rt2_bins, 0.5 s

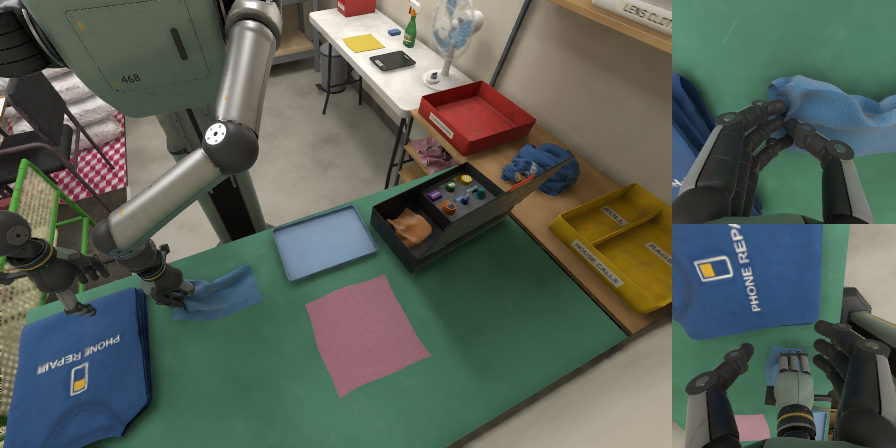R 404 -294 178, 0 0 -100, -100 0 0, 70, tips 0 -45 145, 23 42 147, 0 43 147, -23 43 147. L 397 -163 26, 1 -1 -100, 22 97 -1, 0, tips 0 10 143, 23 -7 145, 0 -6 148, -23 6 143. Base. Camera 863 120 820, -55 21 -81, 36 93 0

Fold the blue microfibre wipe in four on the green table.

0 128 128 128 128 128 128 113 128 128 128 128 128 128 128 128 128 128 128 128 128 127 127 128 128 128 255 128 135 130 128 123 128 128 120 129 128 120 129 128 128 128
